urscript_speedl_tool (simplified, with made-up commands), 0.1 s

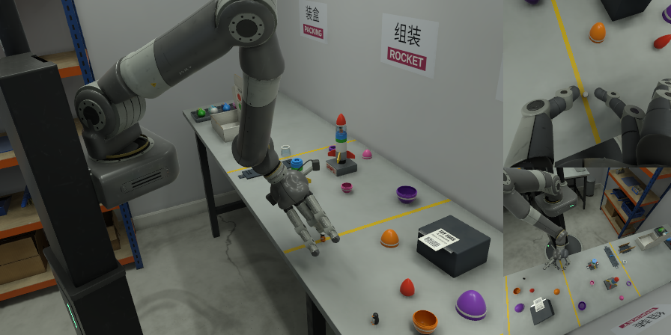R 119 675 967, 58 81 -5, -1 -5 -100, 26, tips 0 -25 176, 30 122 160, 0 23 178, -30 123 159. Camera 742, -4 46 89, 100 10 0

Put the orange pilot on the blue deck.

speedl(in_tool([0.000, 0.000, 0.000, 0.00, 0.00, 0.00]), a=5)
rq_move(212)
set_thumb([0.000, 0.000, 0.000])
set_index([0.000, 0.000, 0.000])
set_middle([0.000, 0.000, 0.000])
set_ring([0.000, 0.000, 0.000])
